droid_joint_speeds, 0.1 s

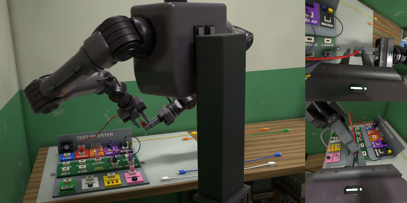R joints 41 82 -108 126 19 0 44, 347 -149 1008, 55 67 -50, 77 -64 0, 11. L joints 54 26 -83 109 -46 -22 116, 357 -131 1032, 6 -65 -76, -55 -66 52, 34. Torso joints 905. Base. Camera -612 840 1442, 66 -71 -23, -74 -67 -5

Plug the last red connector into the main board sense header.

[0.00, 0.00, 0.00, 0.00, 0.00, 0.00, 0.00, 1.00, 0.00, 0.00, 0.00, 0.00, 0.00, 0.00, 0.00, 1.00, 0.000, 0.000, 0.000, 0.00]
